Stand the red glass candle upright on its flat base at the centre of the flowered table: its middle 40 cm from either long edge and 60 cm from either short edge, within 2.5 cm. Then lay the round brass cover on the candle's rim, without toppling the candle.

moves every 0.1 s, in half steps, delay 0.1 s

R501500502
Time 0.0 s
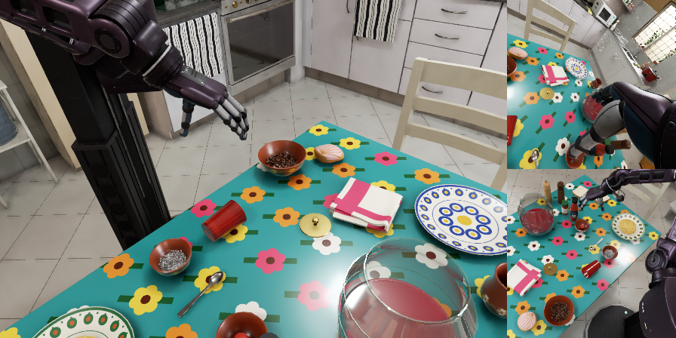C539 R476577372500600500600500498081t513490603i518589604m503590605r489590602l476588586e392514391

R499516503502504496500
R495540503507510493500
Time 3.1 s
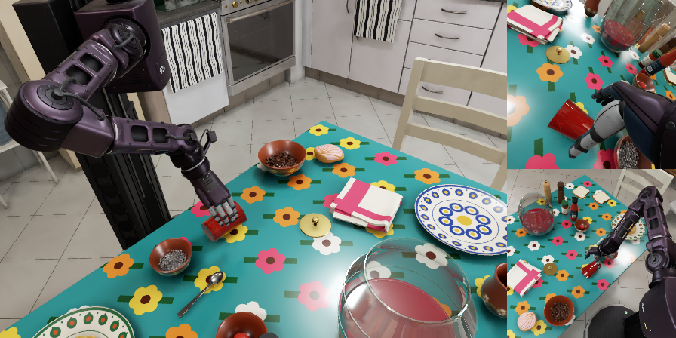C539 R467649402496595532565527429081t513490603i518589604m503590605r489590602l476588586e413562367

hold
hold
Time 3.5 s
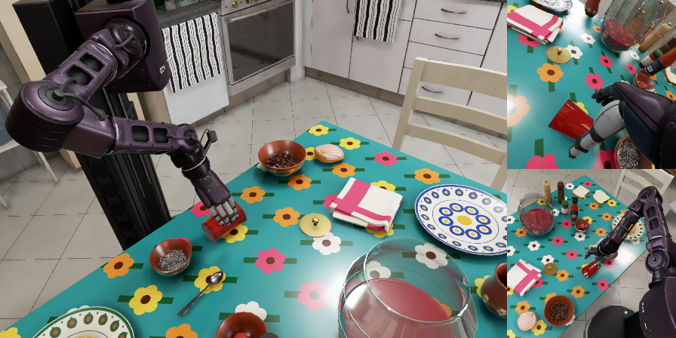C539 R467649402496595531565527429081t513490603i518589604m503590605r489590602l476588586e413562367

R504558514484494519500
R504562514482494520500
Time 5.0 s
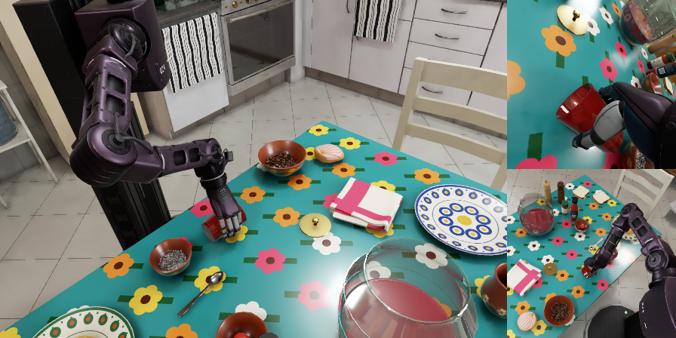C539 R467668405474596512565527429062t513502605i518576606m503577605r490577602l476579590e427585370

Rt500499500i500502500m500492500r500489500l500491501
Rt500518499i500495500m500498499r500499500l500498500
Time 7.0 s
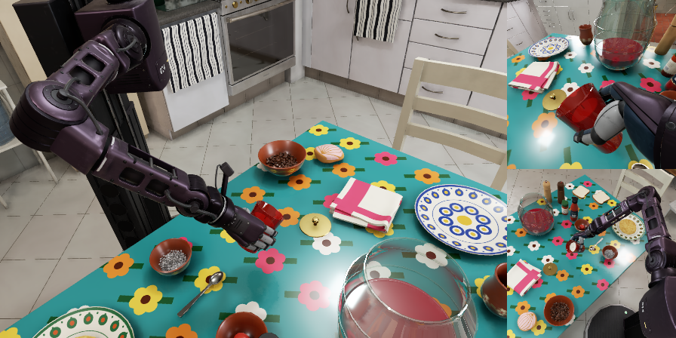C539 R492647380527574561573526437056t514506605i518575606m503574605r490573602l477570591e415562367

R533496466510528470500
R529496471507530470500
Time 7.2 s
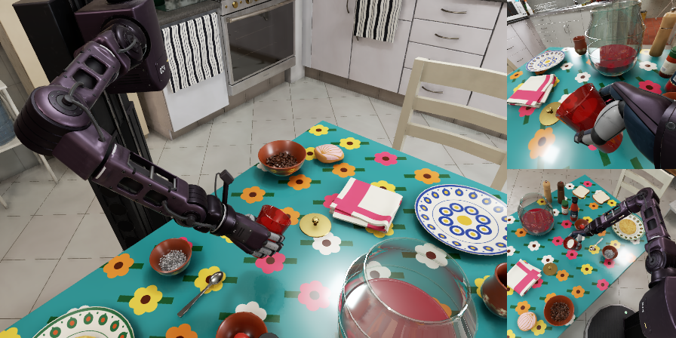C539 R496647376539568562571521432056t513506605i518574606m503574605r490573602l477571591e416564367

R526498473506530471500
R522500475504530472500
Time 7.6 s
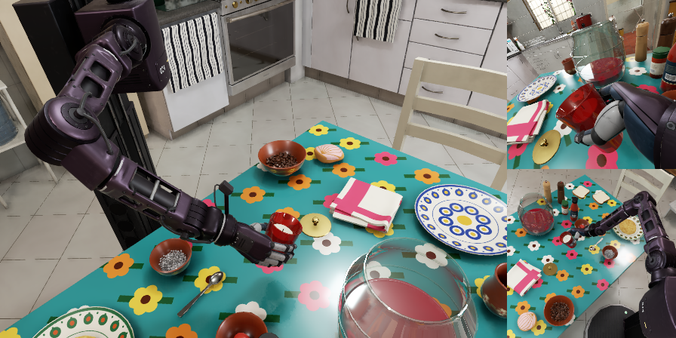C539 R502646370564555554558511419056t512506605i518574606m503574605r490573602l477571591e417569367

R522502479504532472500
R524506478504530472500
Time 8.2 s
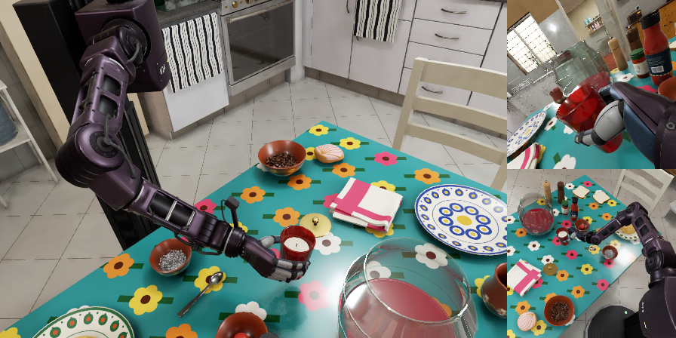C539 R510649362590531531532502405056t512506605i518574606m503574605r490573602l477571591e422584369

R514544492502518485500
R511538495502512487500
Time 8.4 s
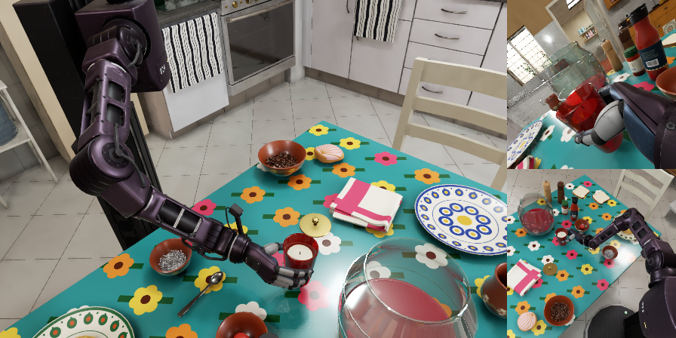C539 R512653360594524524524500403056t512506605i518574606m503574605r490573602l477571592e424591372

R506522499
hold
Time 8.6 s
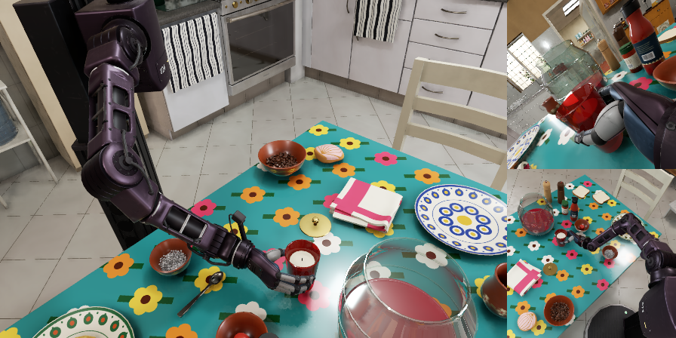C539 R513657360596520521521500402056t512506605i518574606m503574605r490573602l477571592e426597375

R499498503
hold
R499498503500502500500
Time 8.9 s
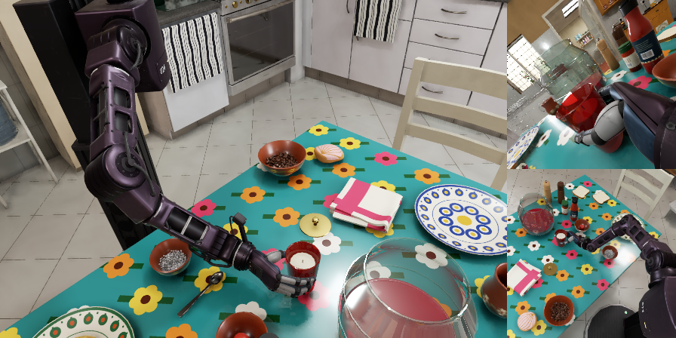C539 R513657359596520520521500402056t512506605i518574606m503574605r490573602l477571592e426599375

hold
hold
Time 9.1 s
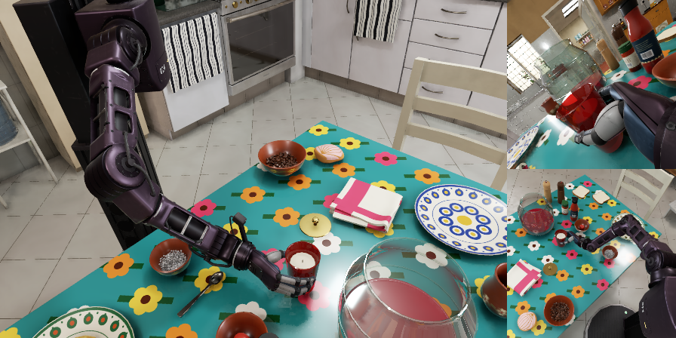C539 R513657359596520520520500402056t512506605i518574606m503574605r490573602l477571592e426599375

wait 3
R498496501
R498494501
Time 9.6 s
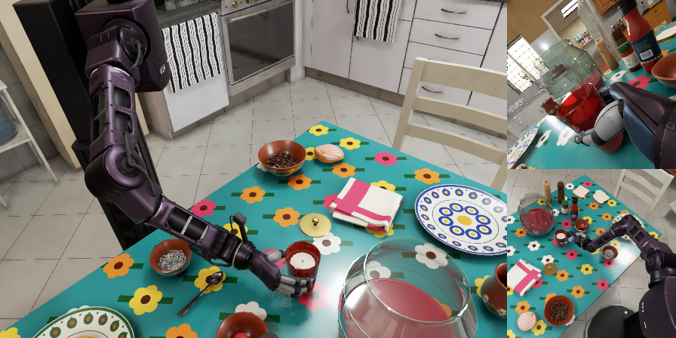C539 R513657360596520520520500402056t512506605i518574606m503574605r490573602l477571592e426599375

hold
Rt504546485m500485497
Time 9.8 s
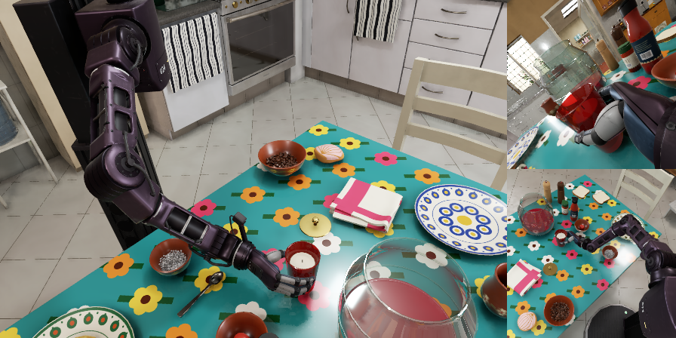C539 R513657359596520520520500402056t512506605i518574606m503574605r490573602l477571592e426599375

hold
hold
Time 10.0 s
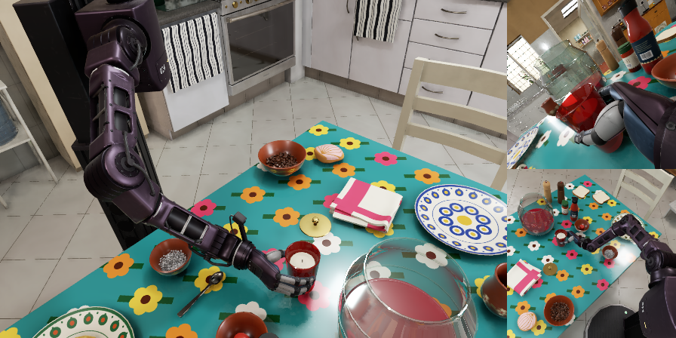C539 R513657359596520520520500402056t512506605i518574606m503574605r490573602l477571592e426598375

R501502502
R502508503501500497500
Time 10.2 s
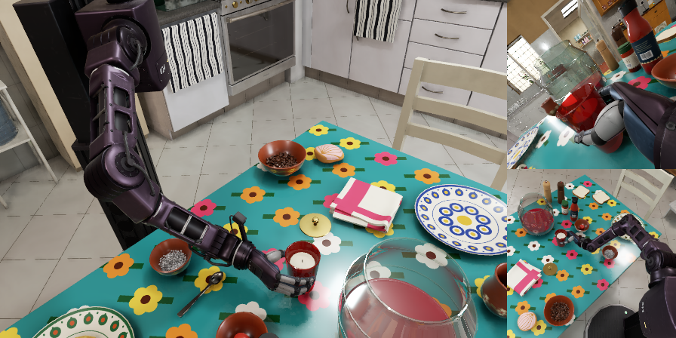C539 R513657359596520520520500402056t512506605i517574606m503573605r489573602l477571592e426598375

R502512503500500496500
R501512502
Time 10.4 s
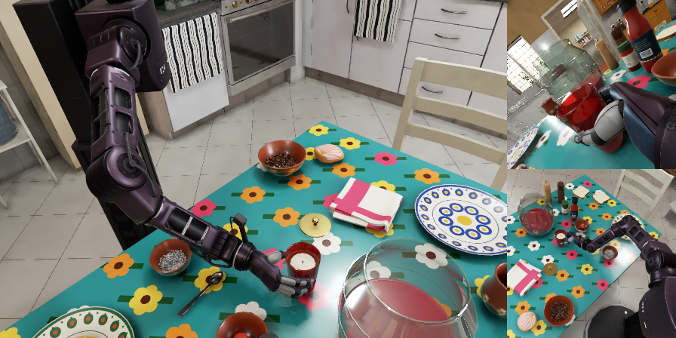C539 R513658360596519520520500402056t512506605i517574606m503573605r489573602l477571592e426600376

R499508503
R499504503
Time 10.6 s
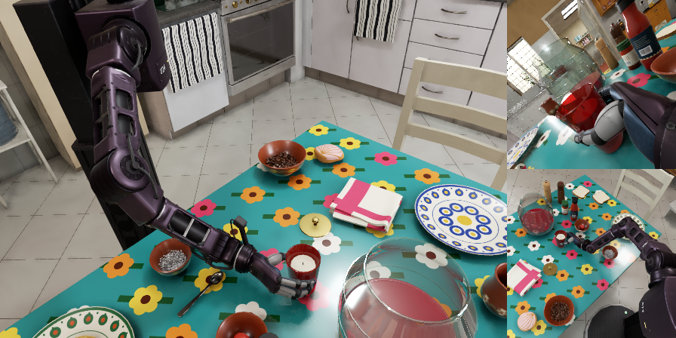C539 R514660359596518520520500402056t512506605i517574606m503573605r489573602l477571592e427601377

R499502503
hold
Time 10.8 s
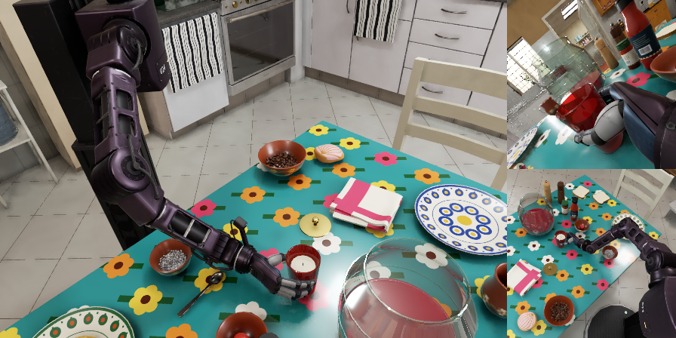C539 R514660360596518520520500402056t513506605i518574606m503573605r489573602l477571592e427602377

hold
Rt502534492i500481498m500489498r500495500l500498500
Rt500510500i500494500m500497500r500499500l500499500
Rt500499500i500501500m500501500r500501500l500501500
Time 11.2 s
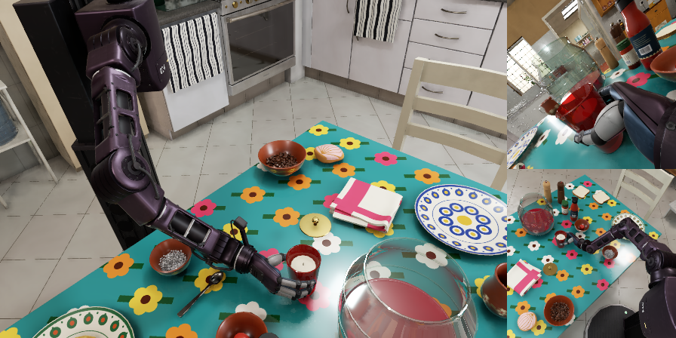C539 R514660360596518520520499402056t513506605i518574606m503573605r490573602l477571592e427602377

Rt500497500i500504500m500504500r500504500l500504500
Rt500495499i500506500m500506500r500506500l500505500
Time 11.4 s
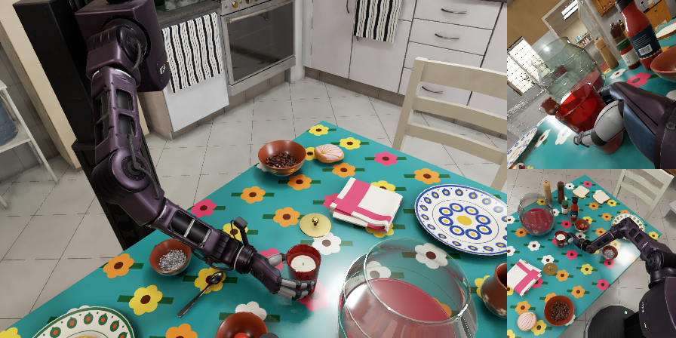C539 R514660360596518520520499402058t513503605i518575605m503574606r489573602l477571591e427602377

R496496500t500483497i500514498m500516499r500514500l500511497
R482478497499500505500i500511499m500513500l500511495
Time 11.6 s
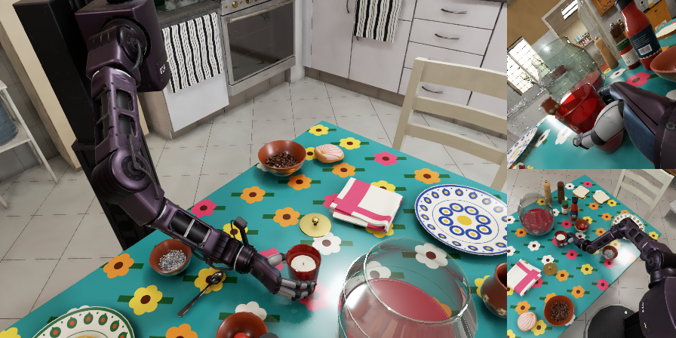C539 R514660360596518520520500402064t513502604i518578606m503577605r489576603l477575591e427602377

R464458494497498511500t500490499l500510495
R446438493495496519500t500499500r500504499
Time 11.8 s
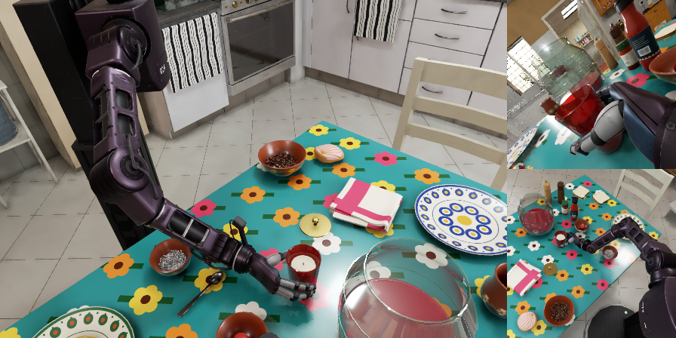C539 R512659359596519519520500402081t512490603i518588604m503588605r489586603l477581589e426600376

R439428495491494524500t500502501
R450430502485486525500
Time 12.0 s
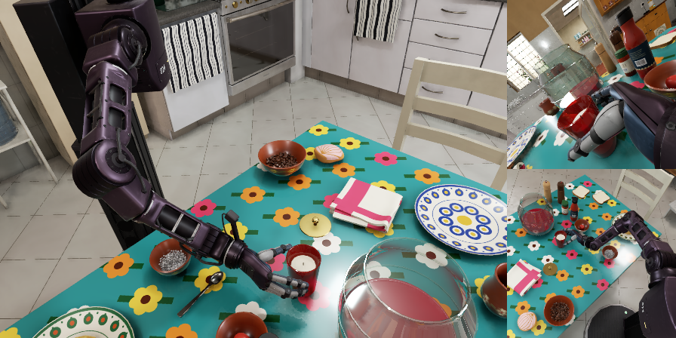C539 R507654358595525520521500402081t512487602i518589604m503590605r489588602l477585587e422591372

R469444514480478524500
R489458521478472521500t500501500
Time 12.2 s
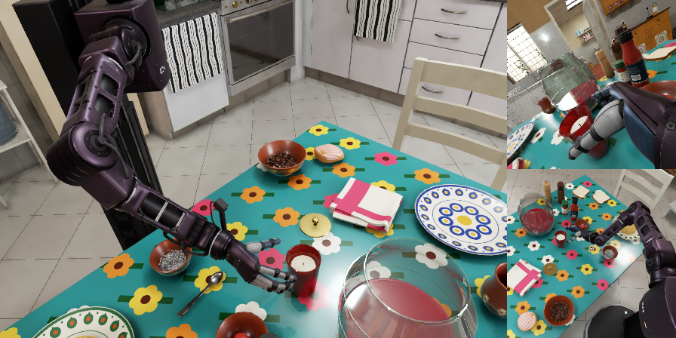C539 R501647358591535522524497403081t512489603i518589604m503590605r489590602l477587586e419580368

R500470526478470518500
R508476528477468516500
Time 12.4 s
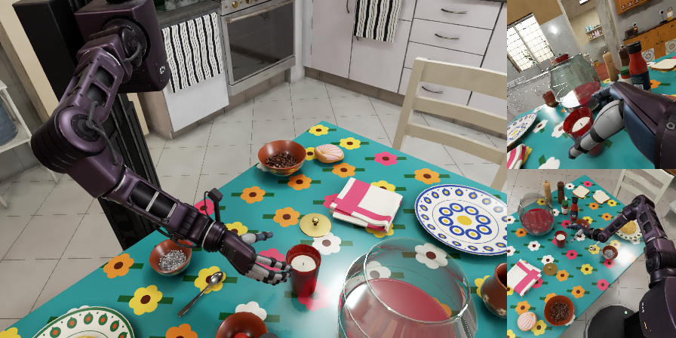C539 R499643360586544527533492406081t512489603i518589604m503590605r489590602l477587586e418573367

R512480530477468516500
R517484532479468515500
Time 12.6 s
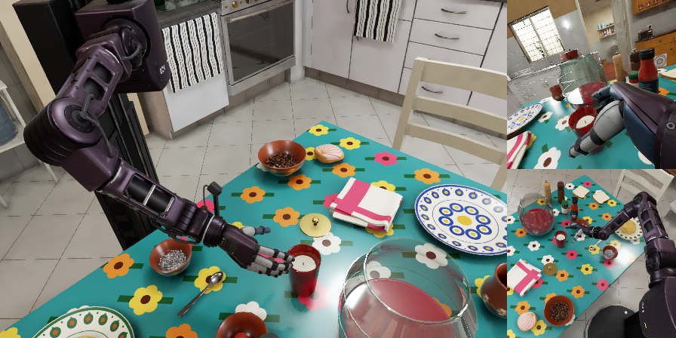C539 R500641363580551532544487411081t513490603i518589604m503590605r489590602l477587586e417569367

R520488532478466514500
R522490531478466514500
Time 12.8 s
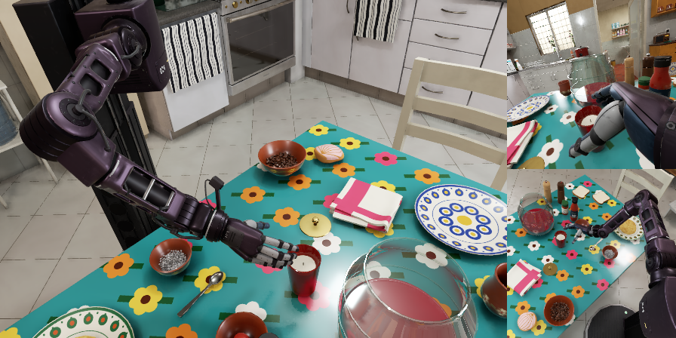C539 R501639366573558536554483418081t512490603i518589604m503590605r489590602l477587586e417567367

R523492533478468514500
R524492535478468511500
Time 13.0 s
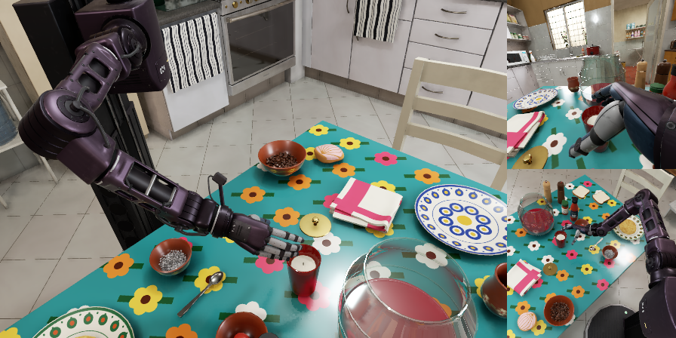C539 R503639369566564540564480426081t512490603i518589604m503590605r489590602l477587586e417566367

R525494537478466511500
R526494535478466511500
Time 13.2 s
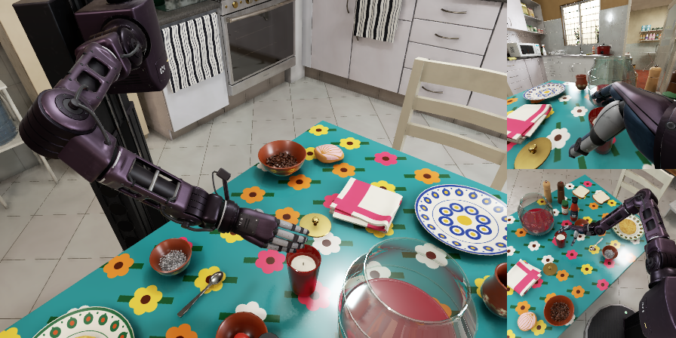C539 R505638372559569542573477435081t512490603i518589604m503590605r489590602l477587586e417566367

R529496536480466513500
R527498537478468514500
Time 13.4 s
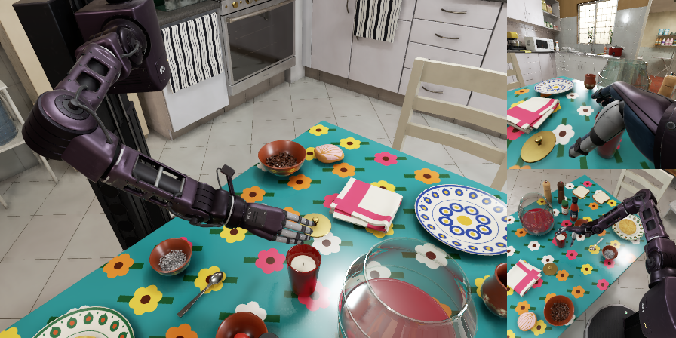C539 R507638376551575543581476446081t512490603i518589604m503590605r489590602l477587586e418567367

R528498539477468512500
R529498543478466511500
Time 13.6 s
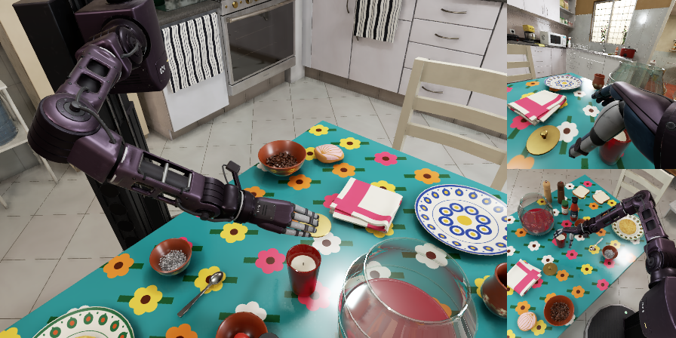C539 R510638379542580542587476458081t512490603i518589604m503590605r489590602l477587586e419569367

R529500543477468512500
R529504543475468513500
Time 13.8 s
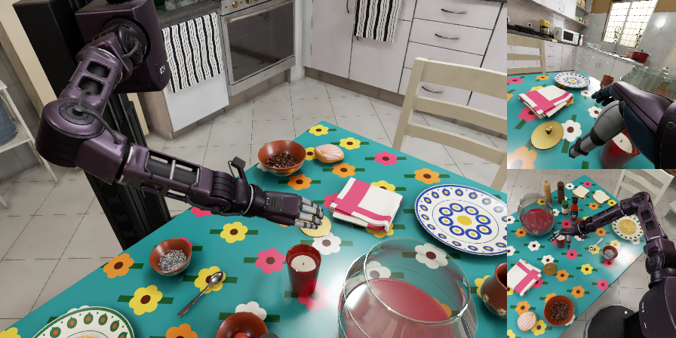C539 R512638383534585541593477470081t512490603i518589604m503590605r489590602l477587586e420571367

R531506542475470513500
R529510543475472513500
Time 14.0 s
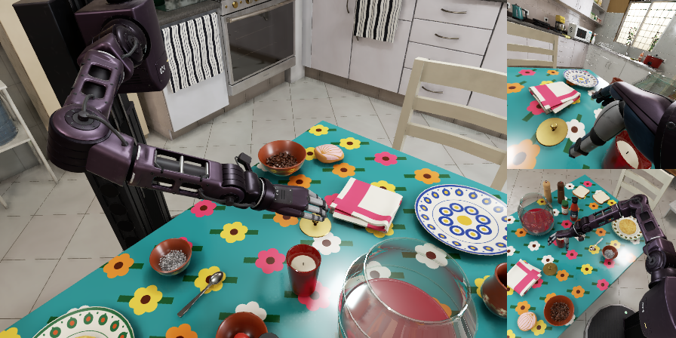C539 R515639386526589536596479483081t512490603i518589604m503590605r489590602l477587586e422575368

R530514545473472514500
R531522547472474515500
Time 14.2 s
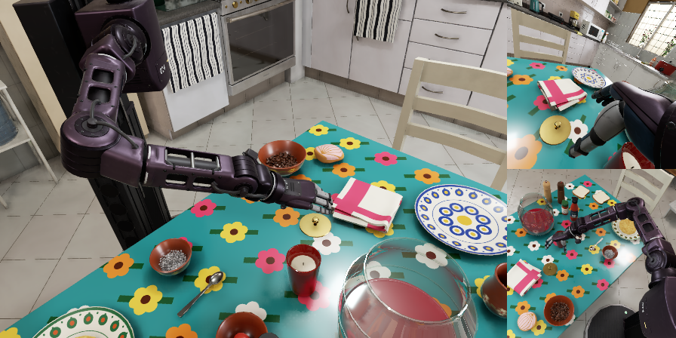C539 R518641391517594529599483497081t512490603i518589604m503590605r489590602l477587586e428581370

R531530547472476515500
R529542548471482513500
